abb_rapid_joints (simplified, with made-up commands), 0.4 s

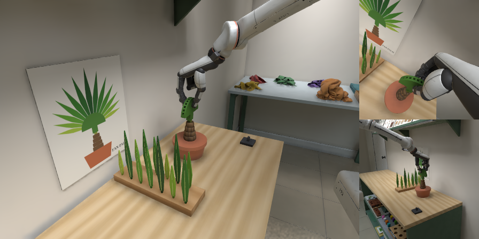R joints 32 18 100 18 29 -43, 660 -295 1040, 6 -2 -100, 96 -26 6, 14, tips 21 48 177, 33 83 178, 8 83 178, -15 61 79, -31 60 73. Torso joints 539. Base. Camera 490 480 1315, 24 -88 -40, -96 -26 -1
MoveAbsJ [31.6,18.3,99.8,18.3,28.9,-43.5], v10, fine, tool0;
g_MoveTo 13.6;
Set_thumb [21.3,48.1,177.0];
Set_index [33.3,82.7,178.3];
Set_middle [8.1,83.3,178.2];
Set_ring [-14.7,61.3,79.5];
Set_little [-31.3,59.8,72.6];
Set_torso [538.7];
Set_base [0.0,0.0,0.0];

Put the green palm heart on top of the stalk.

MoveAbsJ [31.6,18.5,100.1,18.9,28.4,-43.8], v10, fine, tool0;
g_MoveTo 11.8;
Set_thumb [21.7,47.5,177.1];
Set_index [33.2,82.7,178.4];
Set_ring [-15.1,61.8,79.1];
Set_little [-30.1,58.8,73.3];
